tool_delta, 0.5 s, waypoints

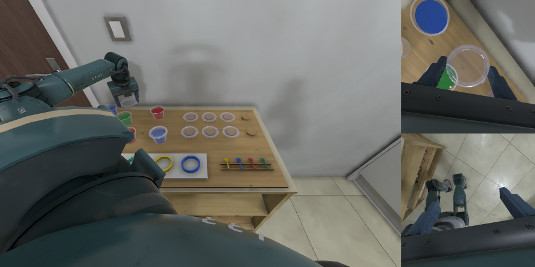R 366 125 -92, 0 100 0, 71 0 -71, 110. L -357 366 622, -21 94 27, 80 1 59, 76. Base. Head 45 43. Camera 462, 0 68 73, 100 0 0

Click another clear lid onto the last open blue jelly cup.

R500500500 L565411525506500487497 B500500500
